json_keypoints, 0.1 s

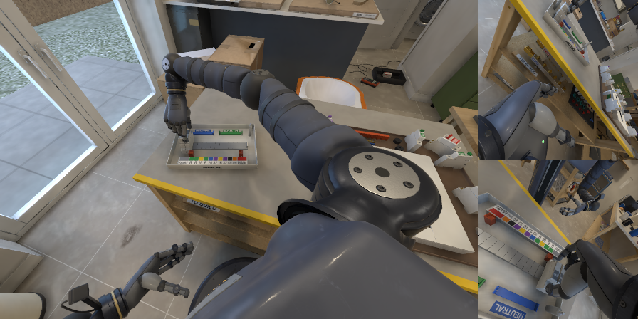R 588 -235 80, 2 -1 -100, -72 69 -2, 38, tips 15 10 124, 15 83 125, 6 43 72, -10 41 63, -22 40 57. L 236 9 25, -60 -78 -18, -76 49 42, 96, tips 15 12 123, 21 -106 124, 4 -106 125, -13 -107 122, -28 -104 102. Base. Head -43 53. Camera 105 -51 546, 44 -41 -80, -68 -73 0
{"right": {"points": [586.1, -233.0, 200.2, 609.2, -254.6, 80.8, 567.1, -214.5, 79.6], "thumb": [15.1, 9.7, 124.4], "index": [15.1, 82.8, 125.3], "middle": [6.2, 43.0, 72.4], "ring": [-9.9, 40.8, 63.1], "little": [-22.1, 40.2, 56.8]}, "left": {"points": [308.0, 102.9, 46.7, 191.9, 37.5, 49.8, 280.6, -19.3, 1.1], "thumb": [15.1, 12.0, 123.1], "index": [21.1, -105.7, 124.2], "middle": [4.0, -106.2, 125.3], "ring": [-12.5, -106.9, 121.5], "little": [-28.1, -104.4, 102.2]}, "base": [0.0, 0.0, 0.000], "head": [-0.748, 0.919]}

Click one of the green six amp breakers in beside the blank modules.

{"right": {"points": [571.8, -257.4, 223.0, 592.4, -281.3, 103.7, 554.7, -237.0, 102.5], "index": [15.1, 83.0, 125.3], "middle": [6.2, 43.4, 73.9], "ring": [-9.9, 40.8, 65.1], "little": [-22.0, 40.1, 57.6]}, "left": {"points": [307.5, 102.7, 47.1, 191.4, 37.3, 50.0, 280.2, -19.5, 1.4]}, "head": [-0.747, 0.919]}
